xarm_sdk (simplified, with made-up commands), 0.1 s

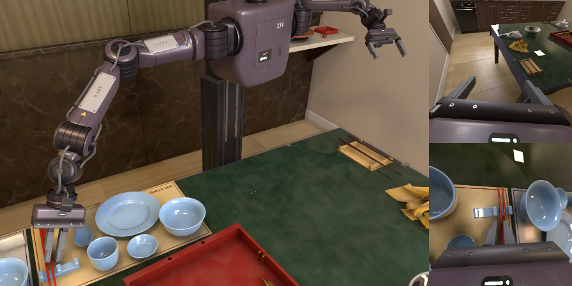R 240 -878 24, 28 -46 -84, -22 -89 40, 12. L 350 479 251, 74 -45 -50, -54 -84 -4, 110. Base. Camera 926 -972 695, -64 56 -53, 66 75 0
right.set_servo_cartesian([239.9, -877.8, 24.2, 154.4, -20.5, -4.5])
right.set_gripper_position(94)
left.set_servo_cartesian([349.9, 478.8, 251.1, -175.8, -60.0, -36.5])
left.set_gripper_position(850)
base.move(0.0, 0.0, 0.0)

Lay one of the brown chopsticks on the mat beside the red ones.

right.set_servo_cartesian([236.9, -873.2, 33.8, 154.4, -20.6, -4.6])
left.set_servo_cartesian([350.0, 478.6, 251.2, -175.9, -60.0, -36.4])
